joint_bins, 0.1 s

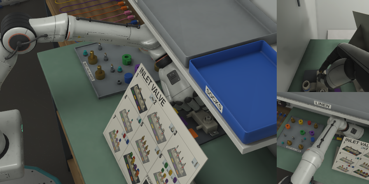R joints -1 31 78 -71 64 116, 829 -145 97, 57 -7 -82, -9 -100 2, 0, tips 21 53 176, 23 79 178, 9 64 90, -15 60 80, -31 59 73. Torso joints 320. Base. Camera 407 -1131 1130, 14 72 -68, 98 -22 -3

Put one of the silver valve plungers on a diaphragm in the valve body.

129 130 126 127 129 128 0 128 128 128 128 128 128 128 128 128 128 128 128 128 128 128 128 128 128 128
